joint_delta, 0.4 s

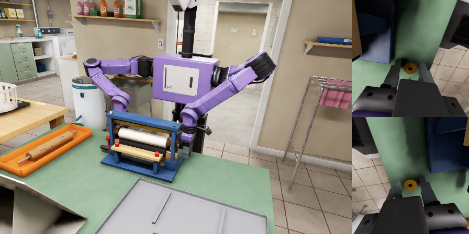R joints 88 65 70 130 -79 -88 0, 367 -213 16, 0 0 -100, 100 7 0, 43. L joints 121 31 37 130 -75 -54 14, 348 139 15, 0 0 -100, -100 -5 0, 43. Torso joints 724. Base. Camera 1193 381 586, -86 -32 -40, -37 93 6

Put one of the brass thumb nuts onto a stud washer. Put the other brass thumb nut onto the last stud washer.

R500500500500500500499475 L500499500499501500500475 B500500500
